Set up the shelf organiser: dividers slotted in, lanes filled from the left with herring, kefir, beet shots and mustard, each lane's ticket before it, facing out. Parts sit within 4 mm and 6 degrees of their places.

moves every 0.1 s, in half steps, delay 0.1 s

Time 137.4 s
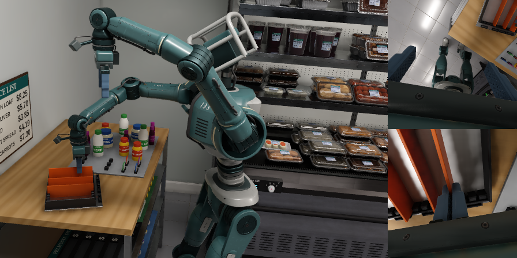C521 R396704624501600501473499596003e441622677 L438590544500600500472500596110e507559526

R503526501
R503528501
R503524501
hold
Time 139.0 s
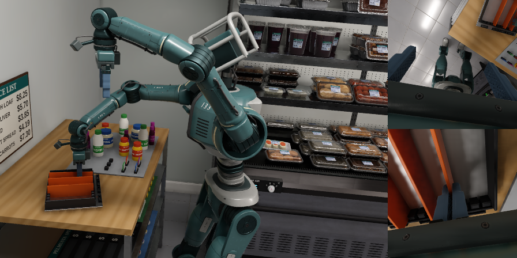C521 R396709624501600501473499596003e441625676 L438590544500600500472500596110e507559526

R500452500
R499450498
R499458498
R500468500
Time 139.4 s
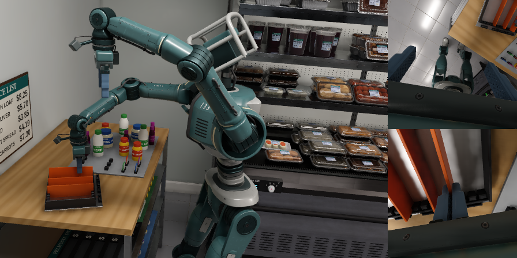C521 R396701624501600501473499596003e441622677 L438590544500600500472500596110e507559526

R503494501
R500508500
hold
hold
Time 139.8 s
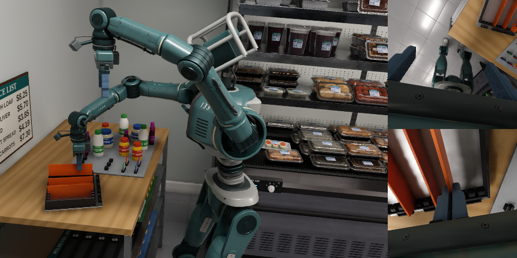C521 R396700624501600501473499596003e441620678 L438590544500600500472500596110e507559526

R501512502500500496500
R501524502502500493500
R503530501
R500528500501500497500
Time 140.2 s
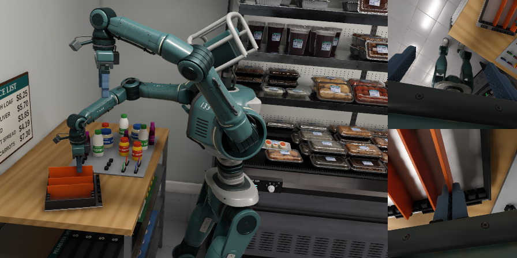C521 R397703624504600502473499596003e441622677 L438590544500600500472500596110e507559526

R501526502
R503530501e499512492
R503534501e498512490
R503536501e497516486
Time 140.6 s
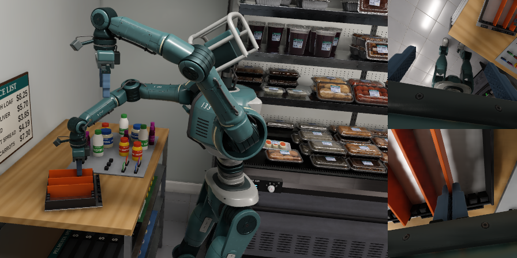C521 R396706624502600502473499596003e441624676 L439590544500600500472500596110e507559526

Re498514488
hold
hold
hold
R500508500501500497500
